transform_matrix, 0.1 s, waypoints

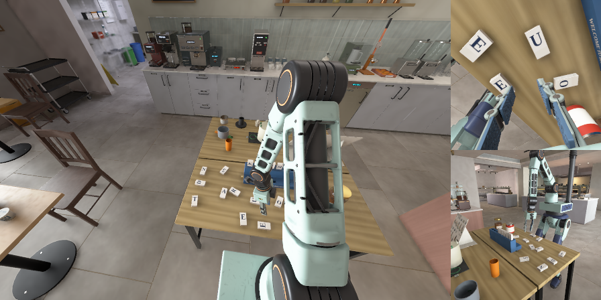R 351 -13 90, -5 -24 -97, 95 -32 4, 47. Base. Camera 1 145 822, 70 9 -71, 13 -99 0
matrix: 0.321 0.946 -0.045 0.351 0.915 -0.322 -0.243 -0.013 -0.245 0.037 -0.969 0.090; gripper: 0.047
base: 0.000 0.000 0.000

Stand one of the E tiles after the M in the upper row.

matrix: 0.149 0.988 -0.047 0.318 0.910 -0.156 -0.384 0.001 -0.386 0.014 -0.922 0.076; gripper: 0.048
